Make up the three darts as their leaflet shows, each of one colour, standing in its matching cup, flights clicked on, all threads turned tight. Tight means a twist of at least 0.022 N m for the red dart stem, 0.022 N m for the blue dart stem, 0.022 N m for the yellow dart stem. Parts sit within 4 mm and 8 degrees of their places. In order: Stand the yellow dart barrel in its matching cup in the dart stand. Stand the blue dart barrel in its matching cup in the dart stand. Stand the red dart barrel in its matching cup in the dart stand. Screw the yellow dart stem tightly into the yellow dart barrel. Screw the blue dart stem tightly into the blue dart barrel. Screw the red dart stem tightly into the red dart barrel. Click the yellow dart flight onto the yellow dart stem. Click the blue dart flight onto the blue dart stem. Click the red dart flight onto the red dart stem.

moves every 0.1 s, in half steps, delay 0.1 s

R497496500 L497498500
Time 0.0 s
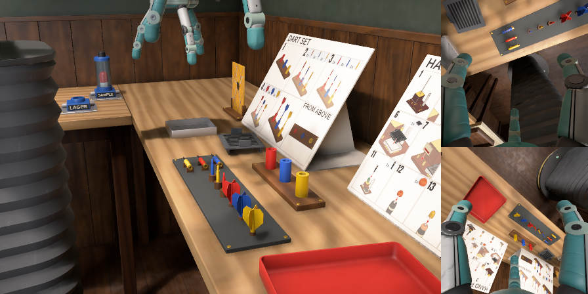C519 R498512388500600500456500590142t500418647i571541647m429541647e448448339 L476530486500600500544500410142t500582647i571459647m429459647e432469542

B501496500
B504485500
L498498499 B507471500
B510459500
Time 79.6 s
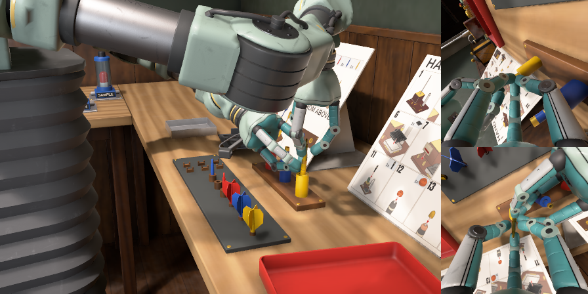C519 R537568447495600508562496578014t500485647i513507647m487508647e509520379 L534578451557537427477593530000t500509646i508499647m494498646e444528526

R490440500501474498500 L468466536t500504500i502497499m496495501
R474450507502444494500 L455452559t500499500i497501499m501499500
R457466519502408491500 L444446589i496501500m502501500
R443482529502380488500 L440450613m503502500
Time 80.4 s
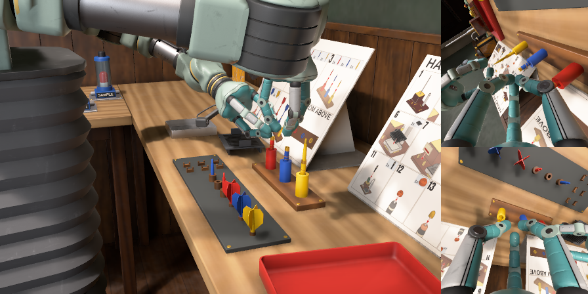C519 R527560452496600507477492597014t500485647i513508647m487508647e512510380 L521567477557537427477593530000t500509647i507497648m493495648e430519546

R432498533502348488500 L452484636t500496497m507504496
R434498534503348490500e502478535 L458486620
R432498533502348491500 L466488593
R432498533502348491500 L476490568t500496498
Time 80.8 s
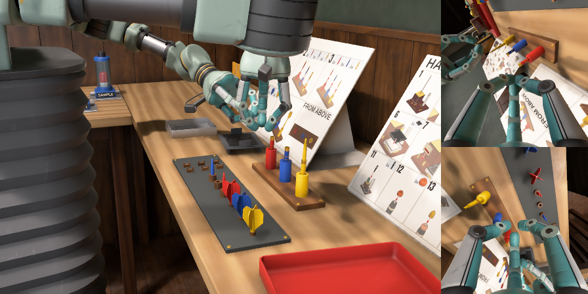C519 R516560458497600505413495550014t500485647i513508647m487508647e512506384 L514565498557537427477593529000t500509647i507498647m494496647e417517556

R432498533502348491500 L484492539
R435500533502348491500
R437502531501348493500
R442506528499348494500 Lm505503497
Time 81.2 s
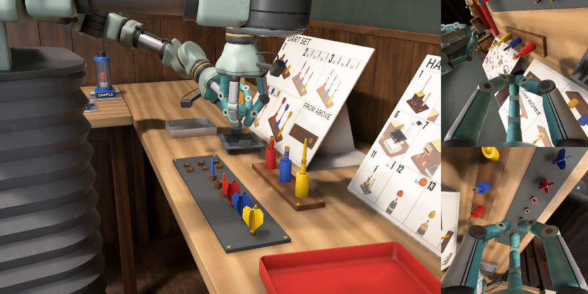C519 R506560463498600504405499470014t500485647i513508647m487508647e512501390 L512565505557537427478593529000t500509647i507498647m494496647e413516558

R447514524499348494500 Lt500497498i494503497
R453520521499348494500
R459528519499348494500
R468534515499348494500
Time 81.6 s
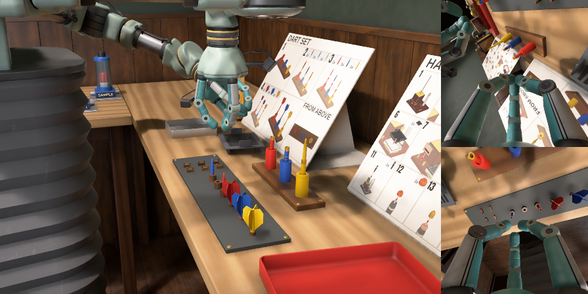C519 R498562468499600502457501410014t500485647i513508647m487508647e512496397 L511565506557537427477593529000t500509646i507498647m494497647e413516558

R476544511498348496500
R481550508500350497500
R488554503498360499500
R492552501498372499500
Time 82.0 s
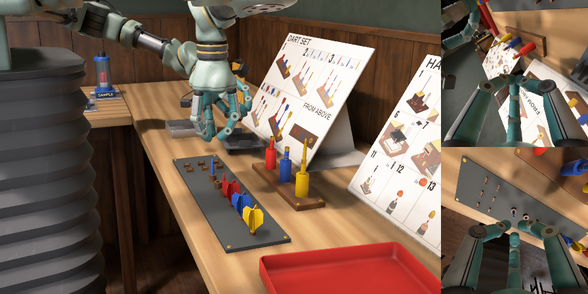C519 R494571470500600500545500411014t500485647i513508647m487508647e510494403 L511565506557537427477593529000t500509646i507498647m494497647e413516558

R496544499498398499500
R498532499498424499500
R498518499500454500500
Lm504502497
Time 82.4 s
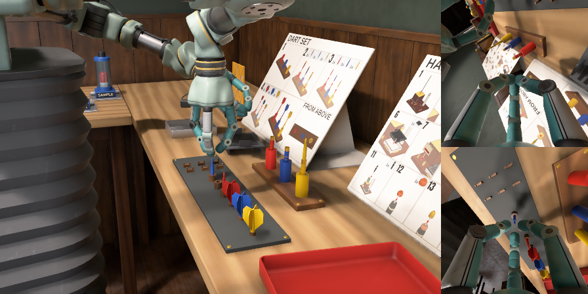C519 R494577470500600499581499442014t500485647i513508647m487508647e510495406 L511565505557537427477593529000t500509646i507498647m494497647e413516558

Li495503496
hold
Li495503497
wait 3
L500496497
L501498496
hold
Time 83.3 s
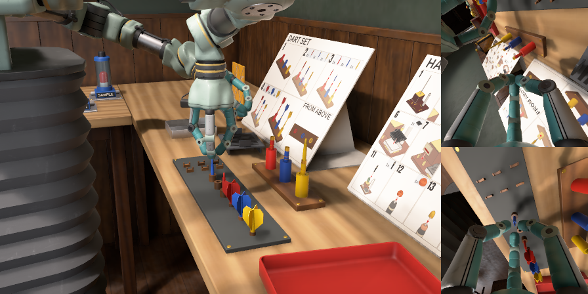C519 R494577470500600500583500445014t500485647i513508647m487508647e510495406 L511565506557537427477593529000t500509646i507498647m494496646e413516558

hold
Li495502497
hold
Lt500497498
hold
R498508496
R499528494501500498500
R499542494e500538497
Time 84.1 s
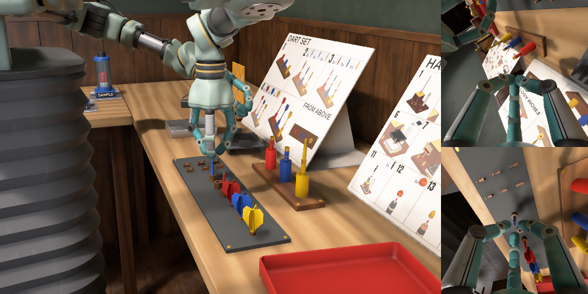C519 R494577470500600500583500445014t500485647i513508647m487508647e510495406 L512565505557537427477593529000t500509646i507498646m494496646e413516558

R500546497e498542499
R500538497
hold
hold
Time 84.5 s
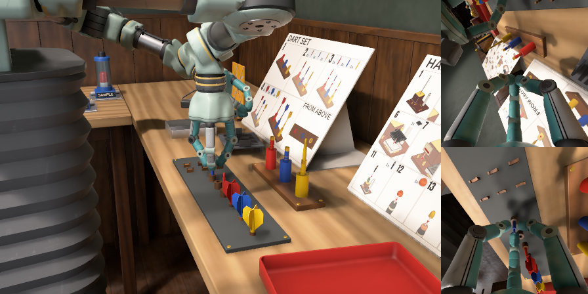C519 R494584470500600500583500445014t500485647i513508647m487508647e509501406 L512565505557537427477593529000t500509646i507498646m494496646e413516558

hold
Rt500506500i496497500m504497500
hold
Rt500506500i495497500m505497500 Lt500498499
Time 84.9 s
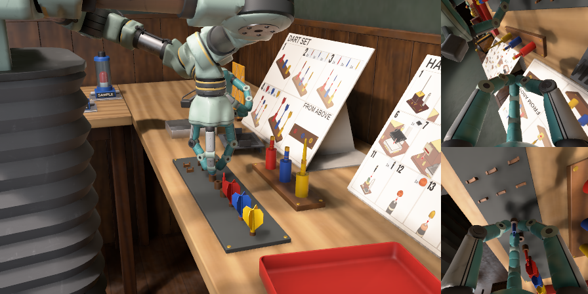C519 R494586470501600500583499445013t500486647i512507647m487507647e509502406 L512565505557537427477593529000t500509646i507498646m494496646e413516558

Rt500506500i495497500m505497500
Rt500504500i495497500m505497500 Li496502498
Rt500504498i495497497m505497497 L498496496t500497499m504502498
Rt500508494i490494492m511494492 Lt500499500i500499500m500500501
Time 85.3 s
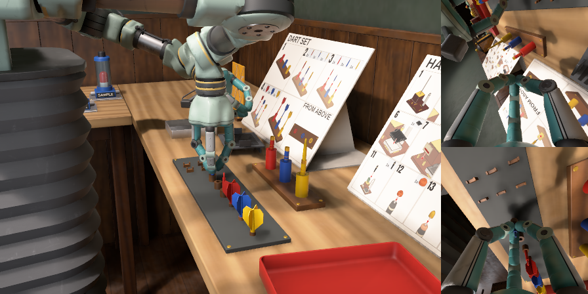C519 R494585470501600500583499445003t500492648i509505648m491505648e509501406 L512565505557537427477593529000t500509646i507498647m494496646e413516558

Rt500512492i486492489m515492489 Li500499500
Ri486493491m514492491 Li499500500
Rt500510495 Lt500498500i499501500m501501499
Rm513493492
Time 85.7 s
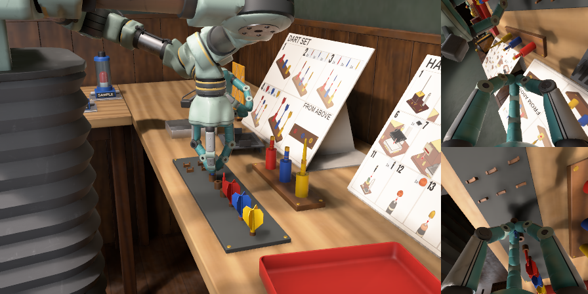C519 R494586470501600500583499445001t500493646i508504646m492504646e509502406 L512565505557537426477593529001t500509646i508497647m493496648e413516558

Lt500497500i501500499
Lt500500499i498502498m502501498
Lt500498498i496503497m505503497
Li495504497
R498488499
R498472499 Lm504502498
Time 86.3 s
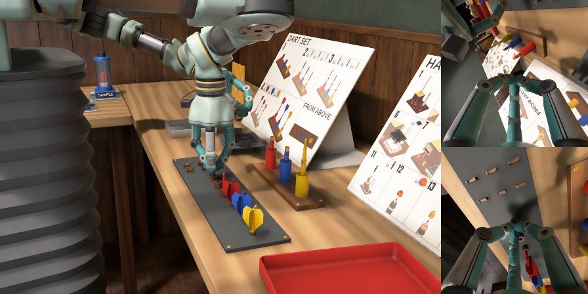C519 R494586470501600500583499445001t500493646i508504646m492504646e509502406 L512565505557537427477593529000t500509646i508498646m494497646e413516558

R498450499502494501500 L504500485
R498428496502480501500 L509502463
R504406495503462503500 L521508429
R512384494503442503500 L533514395
